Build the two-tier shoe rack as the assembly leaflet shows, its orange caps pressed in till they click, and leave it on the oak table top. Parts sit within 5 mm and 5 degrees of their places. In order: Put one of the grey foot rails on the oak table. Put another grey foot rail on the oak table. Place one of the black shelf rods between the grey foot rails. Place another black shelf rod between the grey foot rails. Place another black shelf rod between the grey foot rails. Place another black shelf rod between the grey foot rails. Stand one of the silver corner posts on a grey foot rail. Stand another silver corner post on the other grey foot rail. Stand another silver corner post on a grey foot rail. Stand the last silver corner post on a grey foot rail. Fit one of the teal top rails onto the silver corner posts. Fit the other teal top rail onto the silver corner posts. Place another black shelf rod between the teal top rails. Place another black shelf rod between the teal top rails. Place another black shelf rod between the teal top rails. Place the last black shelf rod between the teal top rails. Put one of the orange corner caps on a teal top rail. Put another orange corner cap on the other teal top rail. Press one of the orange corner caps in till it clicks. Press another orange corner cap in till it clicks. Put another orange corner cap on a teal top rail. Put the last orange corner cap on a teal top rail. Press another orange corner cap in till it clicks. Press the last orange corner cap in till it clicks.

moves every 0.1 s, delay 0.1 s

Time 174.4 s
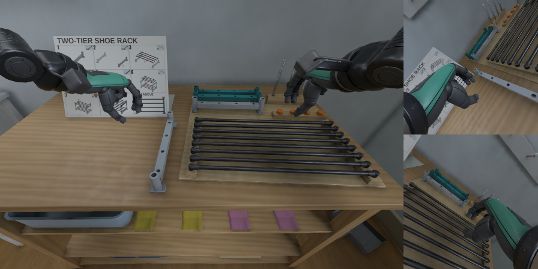C541 R559556340501597525501475597030t515524624i524569625m507569625r490540566l478539560e618548253 L453561343507598518450519415032t515476624i524430625m506429626r490460566l478461559e378532253 E500527

L488491498502480498500
L488491498502481498500
L488492498502481498500
L489493498502483498500
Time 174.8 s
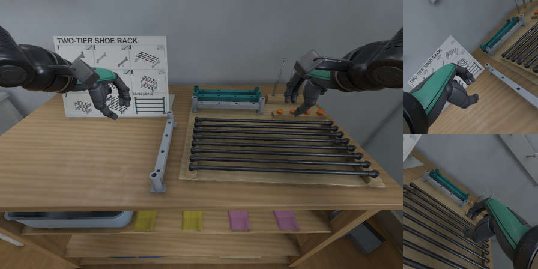C541 R559556340501597525501475597030t515524624i524569625m507569625r490540566l478539560e618548253 L447557342505597523476523406032t515476624i524430625m506429626r490460566l478461559e377532251 E500527

L491494499502486499500
L494495499501490500500
L498497499500495500500
hold
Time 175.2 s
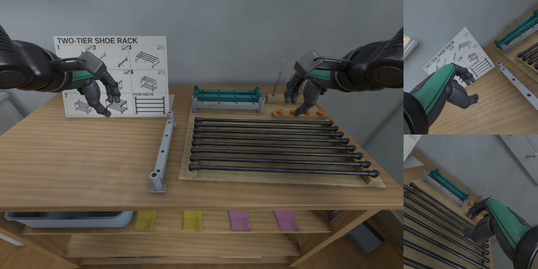C541 R559556340501597525501475597030t515524624i524569625m507569625r490540566l478539560e618548253 L443554341501596526498526404032t515476624i524430625m506429626r490460566l478461559e377531251 E500527

L500500500
hold
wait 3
B501498500
B505490500
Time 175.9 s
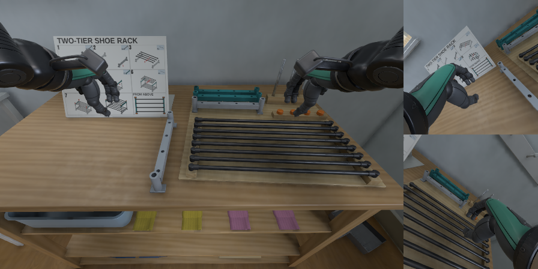C541 R559556340501597525501475597030t515524624i524569625m507569625r490540566l478539560e618548253 L443554342501597526498526403032t515476624i524430625m506429626r490460566l478461559e377531251 E500527

B511479500
B517467500
B522457500
B526449500
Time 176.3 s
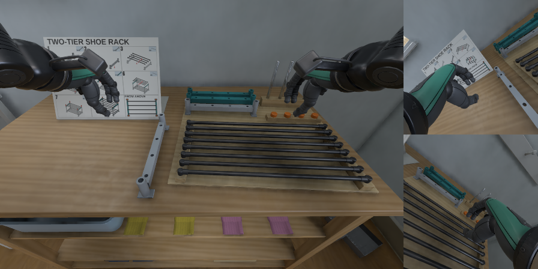C541 R559555340501597526501474597030t515524624i524569625m507569625r490540566l478539560e617548253 L443554342502597526498526403032t515476624i524430625m506429626r490460566l478461559e376531250 E500527

R502500500 B528444500
B529442500
B529442500
B528445500
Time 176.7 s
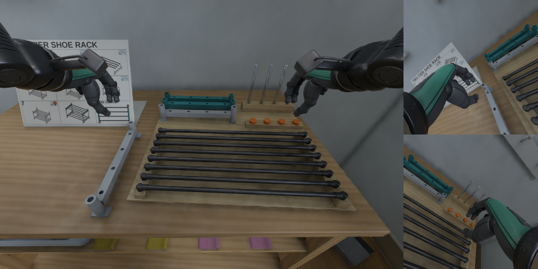C541 R559555340501597526501474597030t515524624i524569625m507569625r490540566l478539560e618548253 L443554342501597526498526403032t515476624i524430625m506429626r490460566l478461559e377531251 E500527

B525451500
B521459500
R497498499500500500500 B515469500
R497498498 B510481500
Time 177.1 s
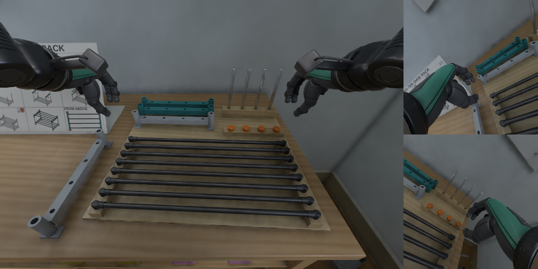C541 R558556340500597525501475597030t515524624i524569625m507569625r490540566l478539560e616548252 L443554341501597526498526403032t515476624i524430625m506429626r490460566l478461559e375531250 E500527

hold
hold
hold
hold
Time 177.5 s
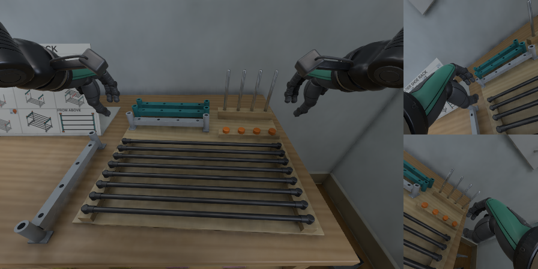C541 R559555340501597525501475597030t515524624i524569625m507569625r490540566l478539560e619548253 L443554342501597526498526403032t515476624i524430625m506429626r490460566l478461559e378531251 E500527

hold
hold
hold
hold
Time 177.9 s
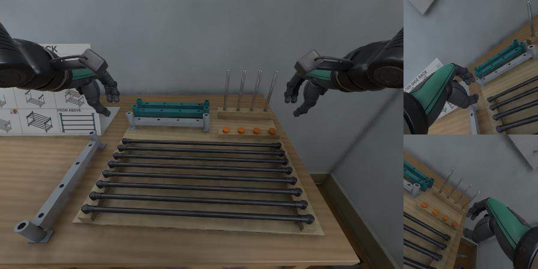C541 R559556340501597525501475597030t515524624i524569625m507569625r490540566l478539560e618548253 L443554341501597526498526403032t515476624i524430625m506429626r490460566l478461559e377531251 E500527

L509506510499500500500t500499500i499501500m500501500
L521512522498501500500
L530518532498501500500
L534521537498502500500
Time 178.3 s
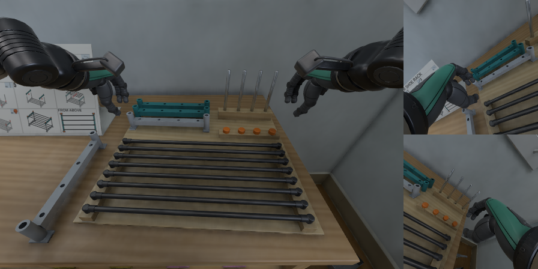C541 R559555340501597525501475597030t515524624i524569625m507569625r490540566l478539560e619548253 L449558347501597524497524403030t515476624i523431625m506430626r490460566l478461559e380532257 E500527

L535523539497502501500
L536522539497501501500e536503540
L536522538498501500500e538503536
L533523536498501500500
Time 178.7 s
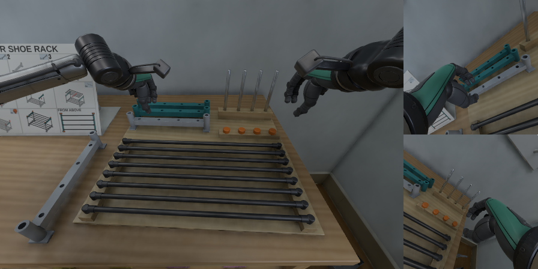C541 R559556340501597525501475597030t515524624i524569625m507569625r490540566l478539560e618548253 L466568365501598519495519402030t515476624i523431625m506430626r490460566l478461559e398534277 E500527

L522526524499501500500
L510526511
L502517502
L499506500
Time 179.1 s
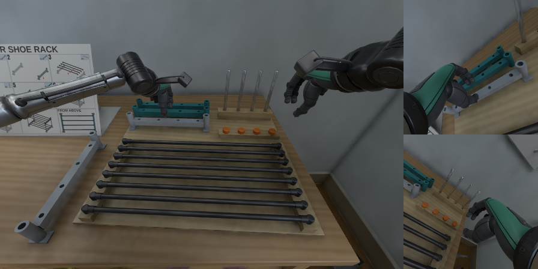C541 R559556340501597525501475597030t515524624i524569625m507569625r490540566l478539560e618548253 L472578372501599517494517402030t515476624i523431625m506430626r490460566l478461559e405537282 E500527

hold
hold
hold
hold
L500508499
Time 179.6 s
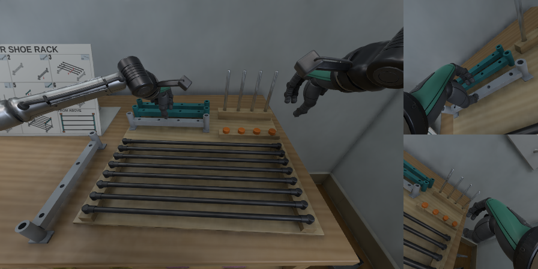C541 R559556340501597525501475597030t515524624i524569625m507569625r490540566l478539560e618548253 L472579372501598518494518402030t515476624i523431625m506430626r490460566l478461559e405538282 E500527

L500516499
L500520500
L499518500t500498500i500503500m500503500
L500516499t500496500i500505500m500506500e500503500
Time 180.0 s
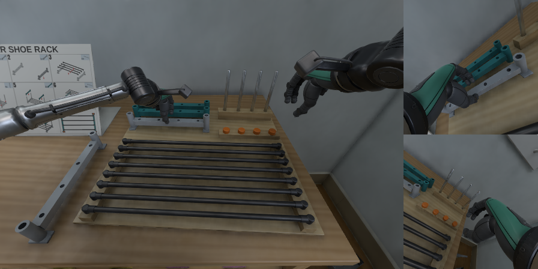C541 R559556340501597525501475597030t515524624i524569625m507569625r490540566l478539560e618548253 L472586372501598518494518402029t515475624i523432625m506431626r490460566l478461559e405541282 E500527

L500514499i500505500
L500508500t500496500i500505500m500506500
Lt500496500i500504500
Lt500499500i500501500m500501500
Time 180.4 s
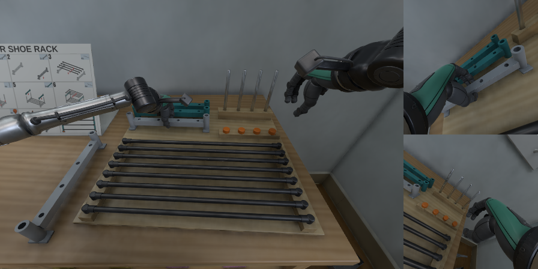C541 R559555340501597525501475597030t515524624i524569625m507569625r490540566l478539560e618548253 L471589372501598518494518402020t515472624i523437626m506437626r490460566l478461559e405542282 E500527

Lt500495498i500502499m500502498r500500499
Lt500490497i499504498m500504497r500500497l501500497
Lt501489497i499505498m500505497
Li499505498m500506498r500500497
Lr500500497l501500498
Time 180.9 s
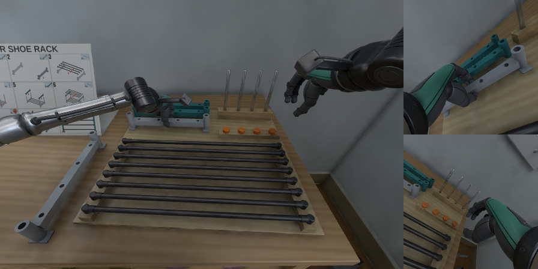C541 R559556340501597525501475597030t515524624i524569625m507569625r490540566l478539560e618548253 L471590372501598518494518402018t515470624i523437625m507437625r490460563l479461557e405542282 E500527

Li500505499l501500498
Lr500500497l500500498
Ll500500498
Lm499505498r500499497l500500498
L501500500
Ll500499498
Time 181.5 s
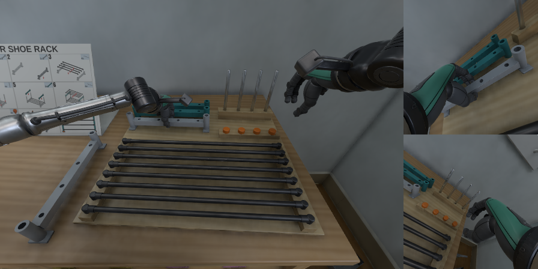C541 R559556340501597525501475597030t515524624i524569625m507569625r490540566l478539560e618548253 L472590372501598518494518402018t516471624i524438625m506438625r490460558l479461553e405542282 E500527

hold
Lr500499499l500499499
L500494500
L500485500
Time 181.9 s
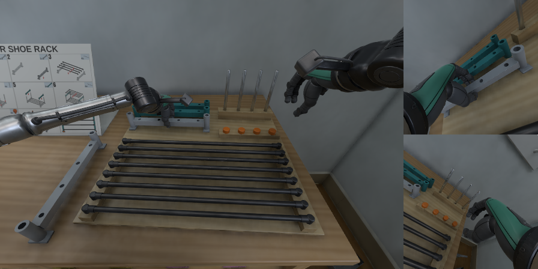C541 R559556340501597525501475597030t515524624i524569625m507569625r490540566l478539560e618548253 L472590372501598518494518402018t516471624i524438625m506438625r490459557l478459551e405542282 E500527

L500473500r499499499l500499499
L499463499500501500500
L496461495500505500500
L491471488499512500500
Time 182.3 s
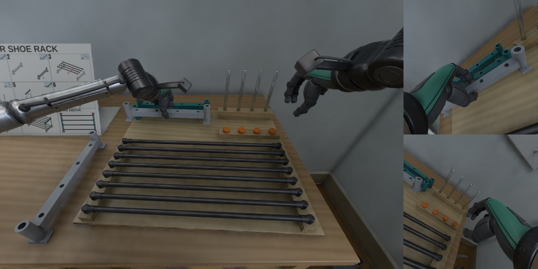C541 R559556340501597525501475597030t515524624i524569625m507569625r490540566l478539560e618548253 L471578371502598518493518402018t516471624i524438625m506438625r490458556l478458551e404539282 E500527

L488483484500517500500e476492482
L485492483500519500500
L485496482500520499500
L486498482500520499500
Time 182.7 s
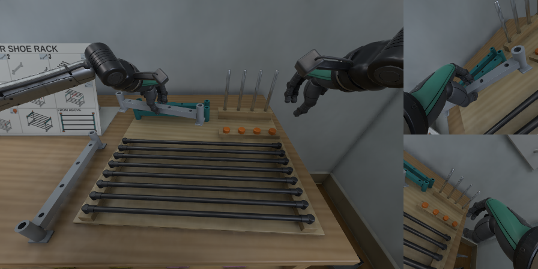C541 R559555340501597525501475597030t515524624i524569625m507569625r490540566l478539560e619548253 L466571364506598517466518408018t516471624i524438625m506438625r490458556l478458551e394536274 E500527

L486498482500520500500
L486498482500520500500
L486498481499520500500
L486498482499520500500
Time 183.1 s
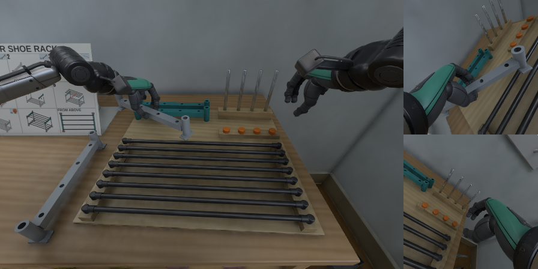C541 R559555340500597525501475597030t515524624i524569625m507569625r490540566l478539560e618548253 L461571357511598515444519419018t516471624i524438625m506438625r490458556l478458551e388537268 E500527

L485498482500520500500
L485498482500520500500
L485498482500520500500
L486499482499520500500
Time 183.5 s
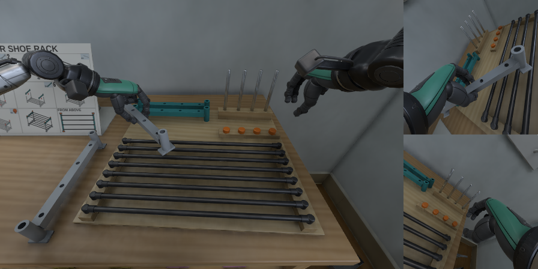C541 R559555340501597525501475597030t515524624i524569625m507569625r490540566l478539560e619548253 L454570349515598512421519441018t516471624i524438625m506438625r490458556l478458551e383538261 E500527

L486499483499520500500
L486498483500521500500
L486498482500520500500e498499497
L486498482499520500500e499498498
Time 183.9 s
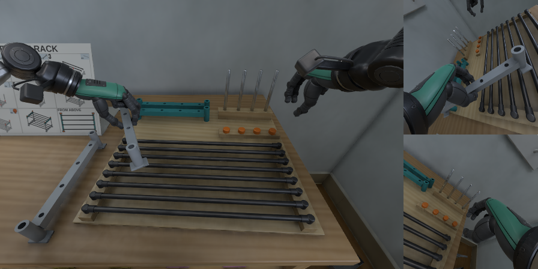C541 R559555340501597525501475597030t515524624i524569625m507569625r490540566l478539560e619548253 L448569341517598507408519466018t516471624i524438625m506438625r490458556l478458551e381539258 E500527

L486498483500520500500
L487499482500520500500
L488499484499518500500
L490498488499515500500
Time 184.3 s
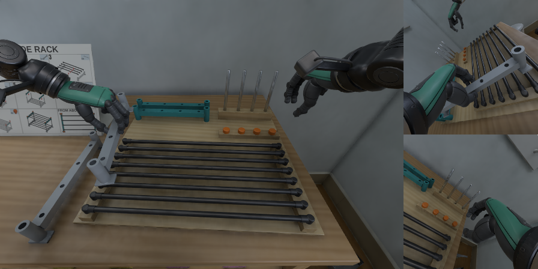C541 R559556340501597525501475597030t515524624i524569625m507569625r490540566l478539560e619548253 L443569335519598503402519490018t516471624i524438625m506438625r490458556l478458551e381540258 E500527

L494499492500510501500
hold
Lt501489497i499505498m500504499r500499500
L500499499
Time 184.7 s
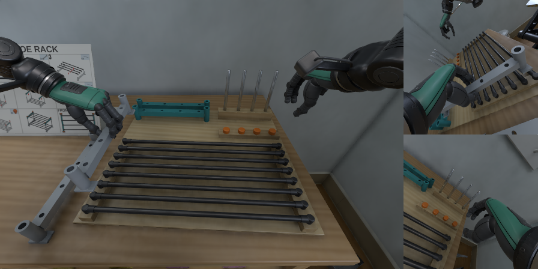C541 R559556340501597525501475597030t515524624i524569625m507569625r490540566l478539560e619548253 L441569332518598501402518502018t516471624i524438625m506438625r490458556l478458551e382540259 E500527

hold
L500499500
hold
hold
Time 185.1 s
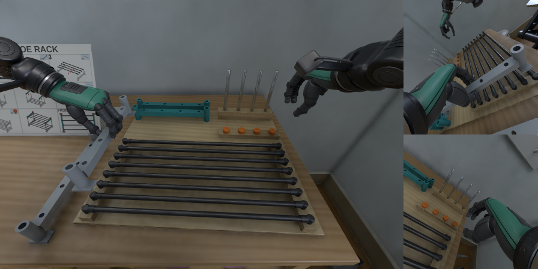C541 R559556340501597525501475597030t515524624i524569625m507569625r490540566l478539560e619548253 L441569332518598501402518501018t516471624i524438625m506438625r490457556l478458551e382540259 E500527

hold
B500501500
B499505500
B498510500
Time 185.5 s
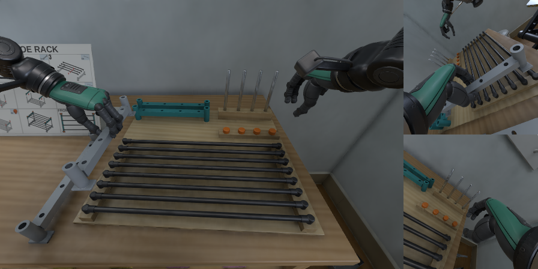C541 R559556340500597525501475597030t515524624i524569625m507569625r490540566l478539560e618548253 L441569332518598501402518501018t516471624i524438625m506438625r490457556l478458551e382540259 E500527

B497516500
B496522500
B494528500
B493532500
